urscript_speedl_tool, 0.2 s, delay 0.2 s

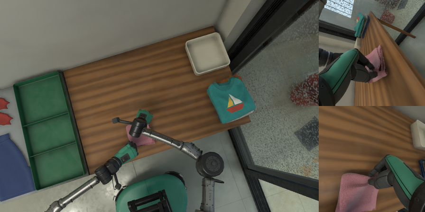R -93 1111 98, -7 95 -30, 24 31 92, 0, tips 9 35 125, 17 50 125, 7 45 63, -10 43 56, -22 42 51. L -138 1111 -18, -3 86 51, -94 15 -31, 0, tips 16 -36 126, 16 -53 126, 7 -45 63, -10 -43 56, -22 -42 51. Base. Camera 1164, 0 99 17, 100 0 0

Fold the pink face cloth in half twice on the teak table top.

speedl(in_tool([0.000, 0.000, 0.000, 0.00, 0.00, 0.00]), a=5) # right
rq_move(255) # right
set_thumb([0.000, 0.000, 0.000]) # right
set_index([0.000, 0.000, 0.000]) # right
set_middle([0.000, 0.000, 0.000]) # right
set_ring([0.000, 0.000, 0.000]) # right
set_little([0.000, 0.000, 0.000]) # right
speedl(in_tool([0.011, -0.011, 0.004, -0.02, -0.01, -0.04]), a=5) # left
rq_move(255) # left
set_thumb([0.000, 0.000, 0.000]) # left
set_index([0.000, 0.000, 0.000]) # left
set_middle([0.000, 0.000, 0.000]) # left
set_ring([0.000, 0.000, 0.000]) # left
set_little([0.000, 0.000, 0.000]) # left
set_base([0.000, 0.000, 0.00])
